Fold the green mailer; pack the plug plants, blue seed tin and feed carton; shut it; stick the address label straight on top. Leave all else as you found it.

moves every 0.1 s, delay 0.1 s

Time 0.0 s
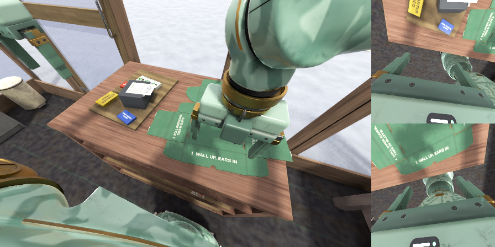C553 R519561281500600500593500464110e588494262 L415542322500600500593500464110e382486257

hold
B499502498
B498507492
L499500499 B496514483
B493522475
L499500500 B491528468
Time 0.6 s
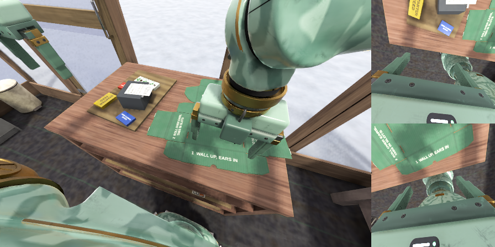C553 R519561282500600500593500464110e588494262 L414542321500600500593500464110e382486255

B490533461
R500499499 B489538456
B488542452
B487544450
B487545448
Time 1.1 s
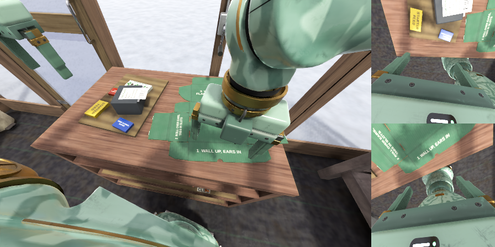C553 R519561281500600500593500464110e589494263 L415542322500600500593500464110e384486254

B487544448
R500500500 B488543450
B488541453
B489537458
B491531464
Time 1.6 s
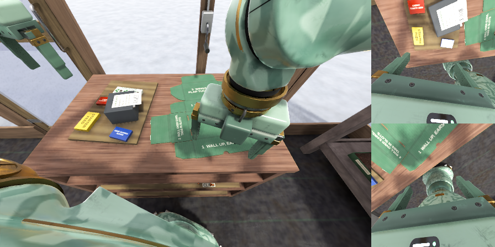C553 R519561281500600500593500464110e589494263 L415542322500600500593500464110e384486255

B492526470
B494520477
B496513485
hold
hold
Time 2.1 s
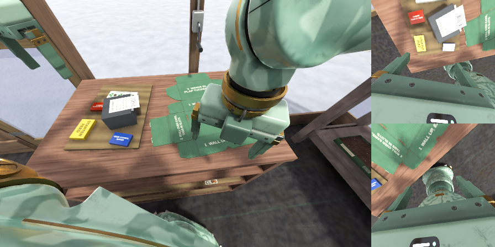C553 R519561281500600500593500464110e588494262 L415542322501600500593499464110e383486256

hold
hold
hold
hold
L500500501501500499500
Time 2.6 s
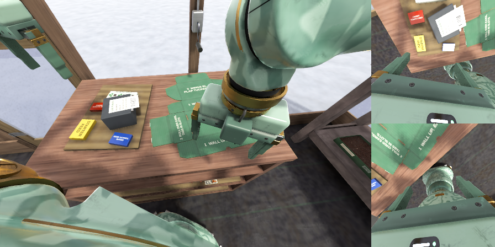C553 R519561281500600500593500464110e588494261 L415542322500600500593500464110e382486257

L498502504502500497500
L496505508502500495500
L495508512503500493500
L495510516505500492500e483526506
L496513520506500490500e481532509
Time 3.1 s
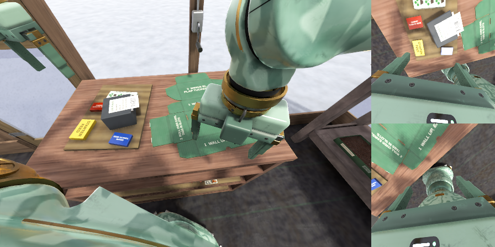C553 R519561281500600500593500464110e588494262 L413544326509600504593493464110e378491257

L498517524506501489500e482536512
L501520528506502488500e483542516
L506523532507503487500e486546520
L513526535508504487500e491547525
L522527537508505488500e496549529
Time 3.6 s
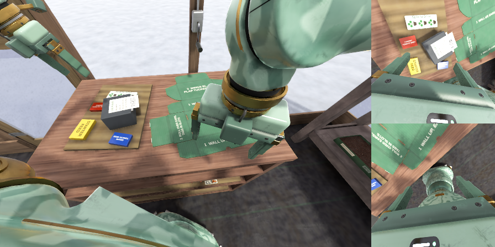C553 R519561281500600500593500464110e588494261 L413555341532594515588477459110e369512265

L531527538507507488500e503548535
L542526538507511489500
L553524535506514490500e520544546
L564522530505517491500e529537549
L573517524505521493500e537528550
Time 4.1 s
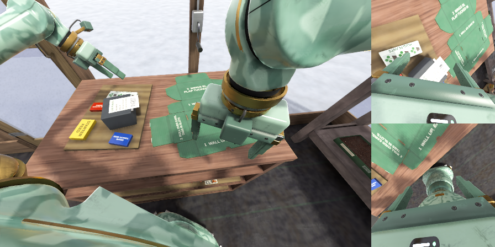C553 R519561281500600501593500464110e588494261 L434569361554583516572465440110e373538286

L579511516505524495500e543520548
L581506508506526496500e548511546
L582501502507527498500e552503542
L580496496508527500500e555497537
L576493492509526502500e556490532
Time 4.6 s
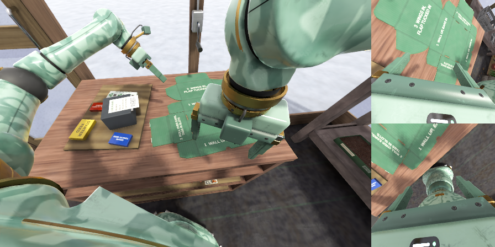C553 R519561281500600500593500464110e588494261 L477574368563578496534468412110e397547312

L570490489510525503500e556484526
L563489487511524504500e553481520
L556487485511522505500e550478514
L548488485510519505500e545478509
L541488486510516505500e540479505
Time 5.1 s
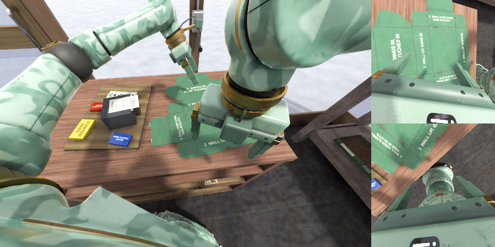C553 R519561281500600500593500464110e587494261 L512569362552584484493486401110e426538325

L533490488509514505500e535481502
L526491490508512504500e528484500
L519493492507509503500e521487499
L513495494505506503500e514491498
L507496496e509494499
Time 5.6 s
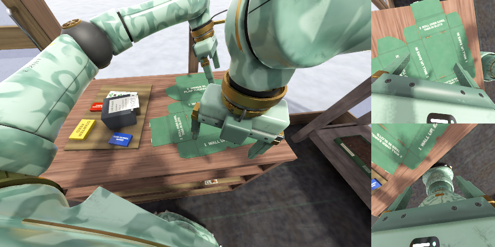C553 R519561281500600500593500464110e587494262 L527565357541590486471499404110e444529326

L503498498501501500500
hold
hold
hold
R504501502500492500460 L500520500
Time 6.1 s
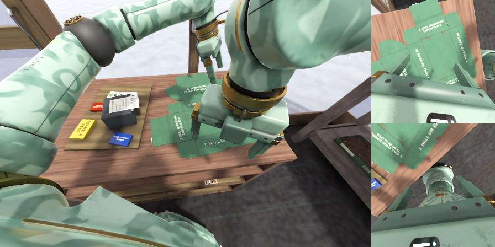C553 R519561281500600500593500464110e588494262 L528564356540591487469500405110e446528326

R507503504501485499460 L500541499
R509504506501482499460 L500550499
R508503506501482499471 L499545499
R508502505501482500500 L499527499
R509503504500482499500
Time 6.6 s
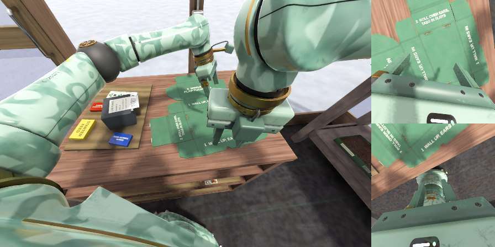C553 R523563284501600502600499492041e591499263 L528585356540591487469500405110e444539326

R509503505500482499500
R508503505501482499500 L500499499
R508504505501482499500
R508504505501482499500e510517502
R508503505501482500500
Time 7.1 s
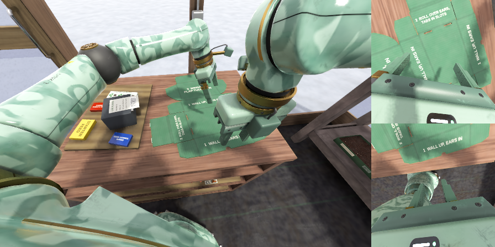C553 R528565287502600503597498526041e595506264 L528586356540591487470500405110e444540326

R509503505500482499500
R509503505501482499500
R508503505501482499500
R508503505501482499500
R508503506501482499500
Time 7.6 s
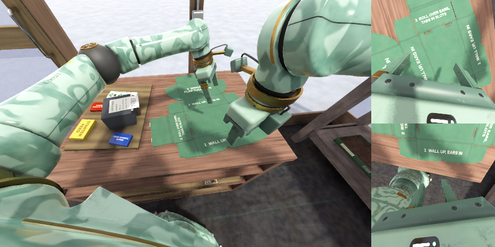C553 R533566290502600505582496557041e599514264 L528586356540591487470500405110e444540326

R508503505500482499500
R508503505500482500500
R508503505501483500500e507517499
R509504505501483499500e505517500
R508504505501482499500
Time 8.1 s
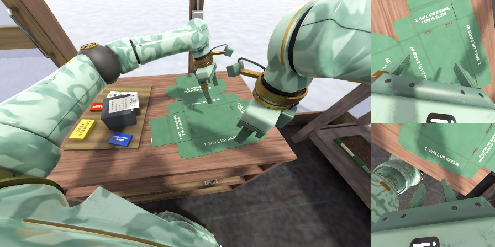C553 R537568294501600506558495581041e603522264 L528586356540591487470500405110e444540326

R508503505501482499500
R508503505501482499500
R508503505501482499500
R508503505501482499500
R508503505501482499500
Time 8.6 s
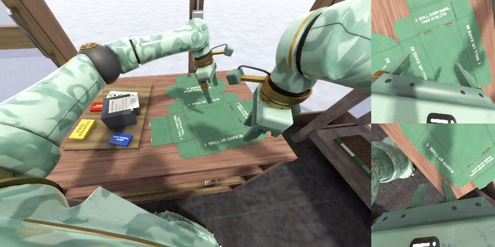C553 R542570297500600507527493596041e606529263 L528585356540591487470500405110e444540326

R508503505501482500500
R509503505500482500500e503517498
R508503505500482499500e503517498
R508504505501482499500
R508503505501482499500
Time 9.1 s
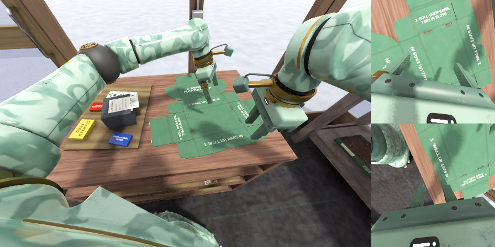C553 R546572300498600508493492599041e608537262 L528585356540591487470500405110e444540326

R507503505501484499500
R504502503501490499500
hold
R500499499
hold
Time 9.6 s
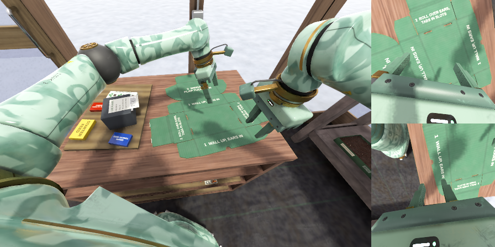C553 R549574302498600509474491596041e608542261 L528585356540591487470500405110e444540326

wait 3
R500499499
hold
hold
R499500499
R499505500e504492499 L500505500e502510502
R500514500499500501500e508488500 L501515500499500501500e502527504
R501522501e510492501 L501524500e501539507
R501526501e508499503 L501527500e499541508
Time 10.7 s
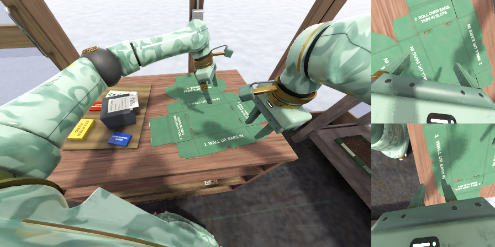C553 R548574301498600508474492596041e610537260 L528586355540591487469499405110e445543326

R500524500e507502504 L500525500e497538507
R499521498e505504505 L499520499e497533507
R500516498e504502504 L499515499e496527508
R500507499501500500500e503496502 L500506499501500499500e497518506
Re500493500 L500499498
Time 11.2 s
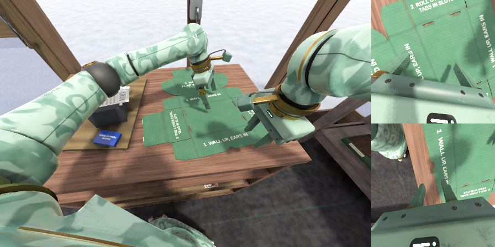C553 R546574294497600508474492596041e611524255 L525586348539591486470499405110e441549323

R499497498
hold
hold
R500502500
R499508502 L499505498
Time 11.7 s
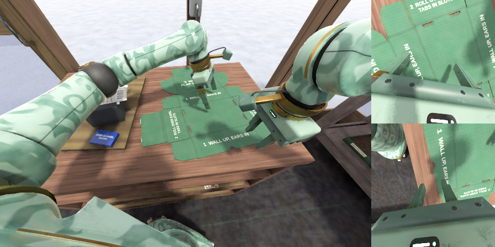C553 R545572293497600509474491596041e610521254 L525584347540591487470500405110e440549323

R498516504500499499500 L498511497
R497520506 L497514498
R497520506 L497513498500499500500
R497519505 L498511497
R497518505 L499509498
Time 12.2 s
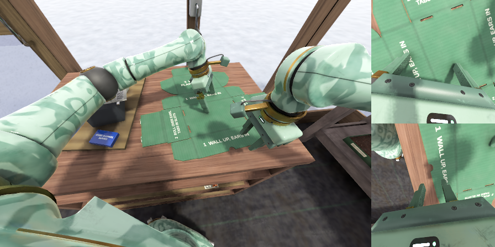C553 R545581295498600508473492596041e609526257 L524590346540591487470500405110e438552323

R498511503 L500509499
R499504501 L500509499
R500500501500499500500
hold
hold
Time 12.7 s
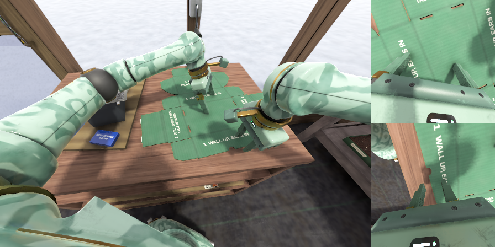C553 R544586297498600508473492596041e608530258 L524590347541590487471499404108e438553323

hold
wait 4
R500507503
R500513505
R500514503
R500511501
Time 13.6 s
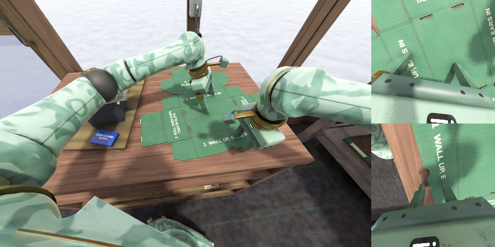C553 R544589298498600508472492596041e608533259 L524590346541590487471499404108e438553323

R500507501
R499504502
R498503506
R497503510
R497502509
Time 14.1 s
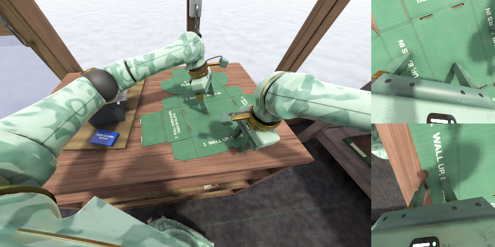C553 R543592300498600507472493596042e607535260 L524590347541590487471499404108e438553323

R498501505
R499498502
R499494503
R499490504
R498486504
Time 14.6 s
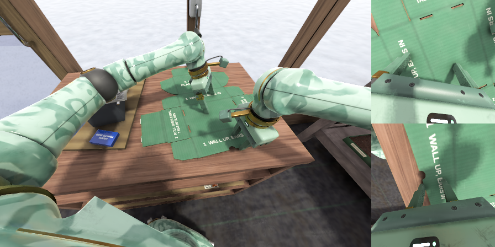C553 R543590301498600507472493596043e606534261 L524590347541590487471499404108e438553323

R498483507
R497481509
R496480513
R495479517
R494480522501500502506
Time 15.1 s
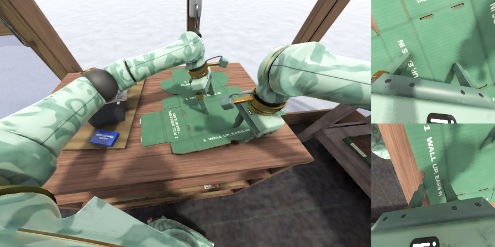C553 R542581304498600506472493596044e604528262 L524590347540591487471499404108e438553323

R493482526501500503500
R491488532502500504500
R490494536502500504500
R489503537501500505500
R490511535501500505500
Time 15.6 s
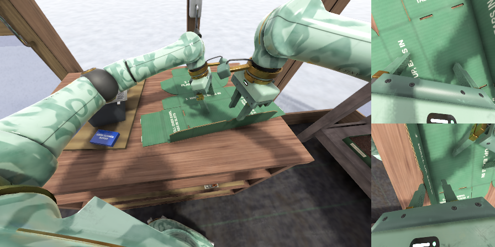C553 R538572318494600505472493596041e597524267 L524590347541590487471499404108e438553323

R490519531501500505510
R491525527500500504500
R493528521500500503500
R494529515500500502503
R496529509
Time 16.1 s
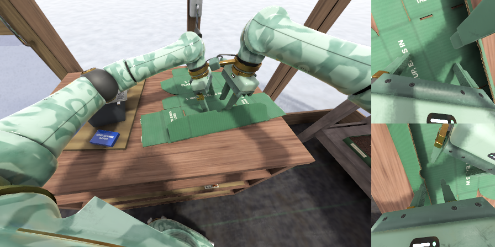C553 R534578333489599505472492596039e586531274 L524590346541590487471499404108e438553323

R496532507500501501500
R497531505
R498527501
R501501502500500500500 L501502502500500500500
hold
